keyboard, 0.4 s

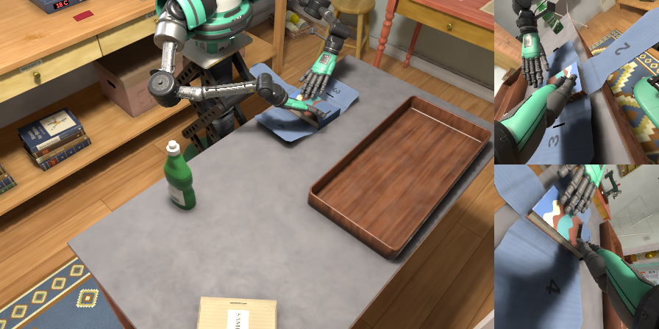R 173 983 1066, 17 94 -29, 87 -1 49, 29, tips 56 104 74, 26 143 98, 5 153 102, -18 145 97, -40 122 85. L 271 992 1316, 0 100 0, 57 0 82, 29, tips 55 -104 75, 27 -143 97, 5 -152 104, -17 -144 98, -40 -123 85. Base. Camera 1967, 0 74 67, 100 0 0

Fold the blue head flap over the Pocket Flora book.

R> f3 index 0 -1 1 L> a17 r10 w61 e5 middle 0 -2 -2
